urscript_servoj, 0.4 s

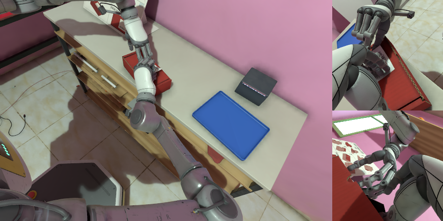R joints 43 44 -76 102 -79 -41 105, 614 2 855, 88 34 -34, 8 58 81, 25, tips 13 18 134, 16 71 135, 7 47 80, -11 43 72. L joints 63 44 -52 96 98 -76 -46, 631 102 838, 4 7 -100, 23 97 8, 83, tips 11 -2 133, 25 -101 135, 6 -102 135, -12 -101 131. Torso joints 616. Base. Camera 231 -358 1372, 45 30 -84, 66 -75 9
servoj([0.7579, 0.7754, -1.3232, 1.7885, -1.3816, -0.7202, 1.8302]) # right
rq_move(193) # right
set_thumb([0.013, 0.018, 0.134]) # right
set_index([0.016, 0.071, 0.135]) # right
set_middle([0.007, 0.047, 0.080]) # right
set_ring([-0.011, 0.043, 0.072]) # right
servoj([1.0925, 0.7739, -0.9086, 1.6834, 1.7105, -1.3304, -0.7981]) # left
rq_move(50) # left
set_thumb([0.011, -0.002, 0.133]) # left
set_index([0.025, -0.101, 0.135]) # left
set_middle([0.006, -0.102, 0.135]) # left
set_ring([-0.012, -0.101, 0.131]) # left
set_torso([0.616])
set_base([0.000, 0.000, 0.0000])

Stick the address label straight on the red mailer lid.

servoj([0.7625, 0.7694, -1.3201, 1.7918, -1.3693, -0.7170, 1.8159]) # right
rq_move(199) # right
set_thumb([0.014, 0.022, 0.135]) # right
set_index([0.016, 0.074, 0.135]) # right
set_middle([0.007, 0.047, 0.081]) # right
servoj([1.0977, 0.7663, -0.9266, 1.6776, 1.6956, -1.3397, -0.7879]) # left
rq_move(49) # left
set_middle([0.007, -0.103, 0.136]) # left
set_ring([-0.012, -0.102, 0.131]) # left
set_base([0.000, 0.000, 0.0005])
